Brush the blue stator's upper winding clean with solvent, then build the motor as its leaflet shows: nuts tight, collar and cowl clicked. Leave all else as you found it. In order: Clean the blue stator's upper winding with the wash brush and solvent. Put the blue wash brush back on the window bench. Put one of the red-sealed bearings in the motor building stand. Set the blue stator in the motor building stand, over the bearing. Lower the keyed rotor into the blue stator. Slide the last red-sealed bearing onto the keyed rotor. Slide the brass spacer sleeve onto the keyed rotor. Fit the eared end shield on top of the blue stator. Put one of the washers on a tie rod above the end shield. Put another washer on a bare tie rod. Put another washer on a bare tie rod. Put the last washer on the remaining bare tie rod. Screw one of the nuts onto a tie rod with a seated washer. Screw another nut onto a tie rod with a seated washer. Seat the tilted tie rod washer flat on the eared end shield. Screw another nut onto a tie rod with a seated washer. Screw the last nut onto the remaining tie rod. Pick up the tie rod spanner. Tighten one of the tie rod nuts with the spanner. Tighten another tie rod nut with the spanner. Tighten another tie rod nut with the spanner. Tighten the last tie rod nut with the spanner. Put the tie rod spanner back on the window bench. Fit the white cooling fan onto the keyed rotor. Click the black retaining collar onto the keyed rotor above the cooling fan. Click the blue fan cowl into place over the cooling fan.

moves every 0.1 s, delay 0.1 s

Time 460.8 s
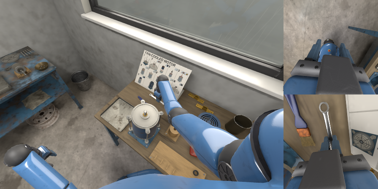C553 R535707389500600500569500573013e543629312 L375684278486599510559500581058e444652228 E487553

hold
hold
hold
R503494497
R506491496500501500500
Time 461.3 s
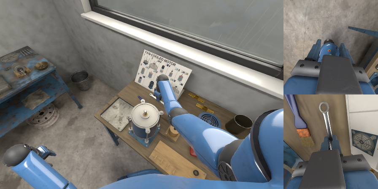C553 R535706389500600500569500573013e543630312 L375683278486599510559500581058e444653228 E487553

R505498497
R502507498
R501507499
hold
hold
